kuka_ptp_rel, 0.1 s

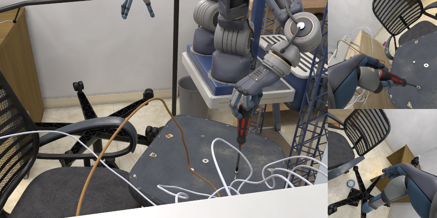R joints -19 -14 10 132 -29 32 50, 521 8 952, 0 0 -100, 100 0 0, 81, tips 13 -10 103, 18 89 104, 3 90 105, -11 90 102. L joints 53 26 -44 107 -114 -67 61, 338 581 871, 4 2 -100, -98 -18 -5, 21, tips 12 -20 104, 19 -53 105, 6 -55 105, -8 -36 47. Torso joints 359. Camera 650 1224 1289, -16 -84 -51, -98 18 1

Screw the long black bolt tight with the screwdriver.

L: PTP_REL {A1 -4.83, A2 -2.96, A3 -2.07, A4 4.21, A5 3.12, A6 10.48, A7 7.03}
L: GRIP(6.6)
